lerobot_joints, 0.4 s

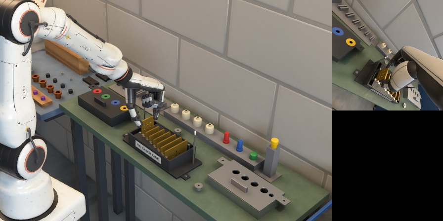R joints -4 2 130 -64 29 51, 564 -42 104, -6 -24 -97, 98 -21 -1, 29, tips 21 32 176, 21 101 178, 9 64 89, -14 61 79, -31 59 72. Torso joints 505. Base. Camera -577 -896 1059, 69 47 -54, 57 -82 2
{"j1.pos": -3.9, "j2.pos": 2.1, "j3.pos": 129.6, "j4.pos": -63.7, "j5.pos": 29.0, "j6.pos": 51.3, "grip.pos": 21, "thumb_x.pos": 21.5, "thumb_y.pos": 31.9, "thumb_z.pos": 176.4, "index_x.pos": 21.2, "index_y.pos": 101.3, "index_z.pos": 177.7, "middle_x.pos": 9.1, "middle_y.pos": 63.6, "middle_z.pos": 88.9, "ring_x.pos": -14.2, "ring_y.pos": 61.3, "ring_z.pos": 79.3, "little_x.pos": -31.3, "little_y.pos": 59.3, "little_z.pos": 72.1, "t1.pos": 505.2, "forward.pos": 0.0, "left.pos": 0.0, "turn_left.pos": 0.0}

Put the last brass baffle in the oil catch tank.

{"j1.pos": -4.0, "j2.pos": 5.1, "j3.pos": 130.9, "j4.pos": -71.5, "j5.pos": 26.6, "j6.pos": 61.1, "grip.pos": 10, "thumb_x.pos": 22.0, "thumb_y.pos": 47.9, "thumb_z.pos": 173.2, "index_x.pos": 23.3, "index_y.pos": 85.4, "index_z.pos": 174.2, "middle_x.pos": 9.1, "middle_y.pos": 63.6, "middle_z.pos": 88.8, "ring_x.pos": -14.6, "ring_y.pos": 61.0, "ring_z.pos": 79.4, "little_x.pos": -30.6, "little_y.pos": 59.0, "little_z.pos": 72.6, "t1.pos": 505.2, "forward.pos": 0.0, "left.pos": 0.0, "turn_left.pos": 0.0}
